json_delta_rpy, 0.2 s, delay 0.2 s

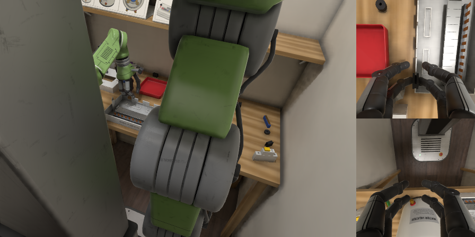R 249 -185 918, 0 0 -100, 0 100 0, 25, tips 19 -21 146, 18 20 147, -18 20 147, -18 -20 147. L 502 211 841, 0 -20 -98, -100 -1 0, 24, tips 18 20 147, 18 -20 147, -18 -11 145, -18 12 145. Base. Camera -193 -233 1442, 70 20 -68, 35 -93 8

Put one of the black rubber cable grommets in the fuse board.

{"left": {"position": {"x": 0.0, "y": 1.8, "z": -1.8}, "rotation": {"roll": 1.0, "pitch": -0.1, "yaw": 0.0}}}
